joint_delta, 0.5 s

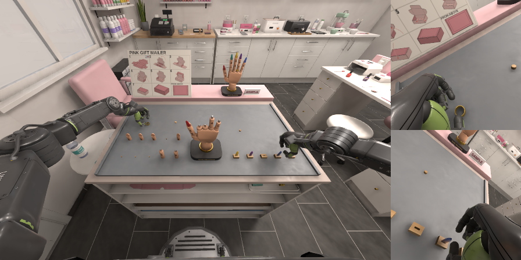R joints 91 87 -106 118 -125 50 -129, 435 -397 63, -1 0 -100, 100 -10 -1, 8, tips 17 30 106, 18 64 108, 6 43 74, -10 40 66, -21 39 59. L joints 78 38 -92 48 111 -41 -6, 673 273 29, -6 -30 -95, -98 18 0, 17, tips 17 -25 106, 17 -70 108, 6 -43 74, -10 -40 66, -22 -39 60. Torso joints 413. Base. Head -1 46. Camera 104 -2 543, 70 -1 -72, -2 -100 0

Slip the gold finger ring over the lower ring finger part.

R500500500499500500500501t500500500i500500500m500500500r500501499l500500500 L500498499501497502504501t500500500i500500500m500500499r500500500l500500500 B500500500 E499500
